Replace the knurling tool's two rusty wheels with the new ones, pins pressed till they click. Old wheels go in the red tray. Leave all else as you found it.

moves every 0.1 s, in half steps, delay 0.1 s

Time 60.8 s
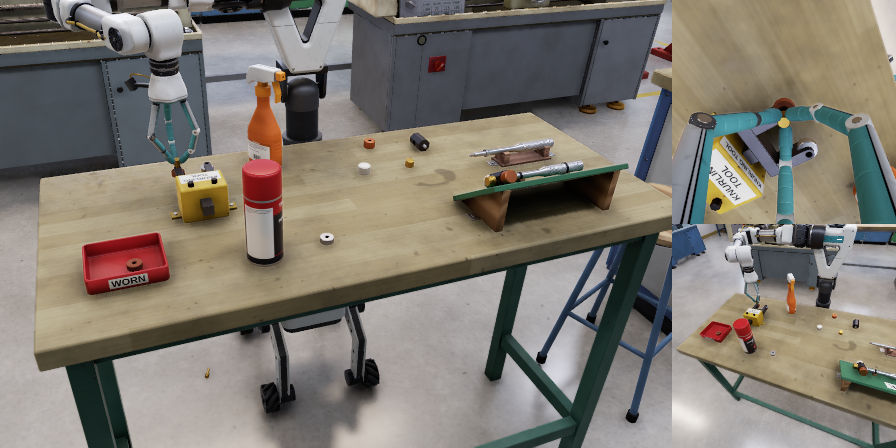C532 R412660571500600500562500578008t500491698i508503699m490508699e346586629

Rm529476482
R503496503t500522491i471490486m527477484
R503494503t500519493i475493489m524479487
Rt500517494i477494490m522480488
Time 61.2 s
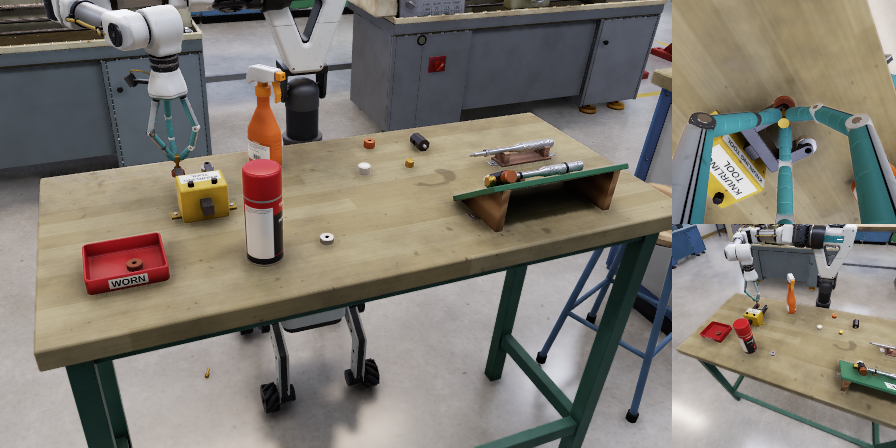C532 R412659571500600500562500578008t500491698i508504699m489508699e346586629

R503492503t500516494i479495491m520481489
Rt500515495i480496492m519482490
R503492503t500514495i481497492m518483490
Rt500513495i482497493
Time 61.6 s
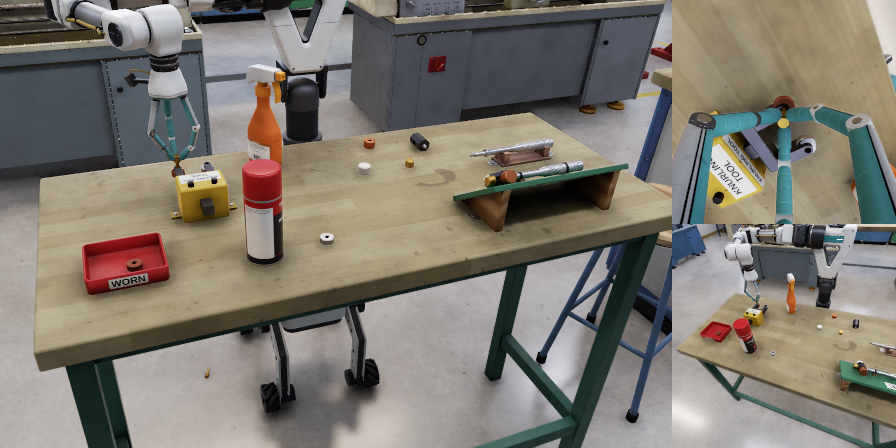C532 R412658571500600500562500578009t500490699i508504699m488507700e346586629

R503492503i483497493m518484490
Rt500513496m518484491
Rt500512496i484497494
Rm518485491
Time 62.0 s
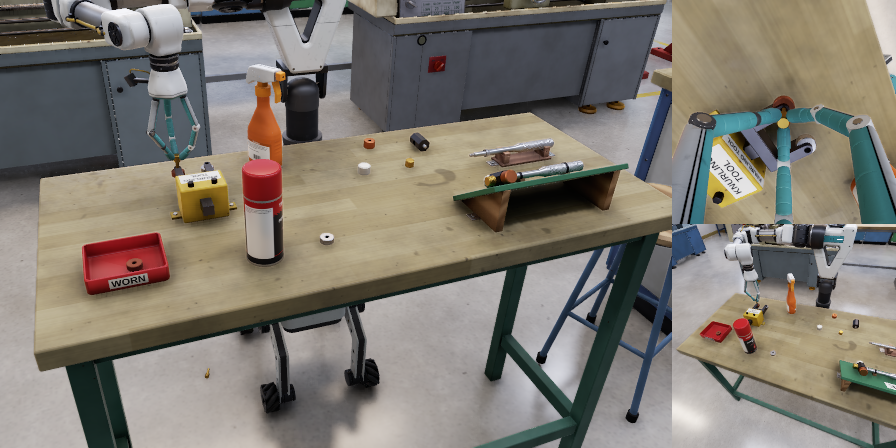C532 R412658571500600500562500578009t500490699i507505699m488507700e346586629

R503488503i485497494
R503478503
R503466501
R503460501t499512496i489495495m520487490
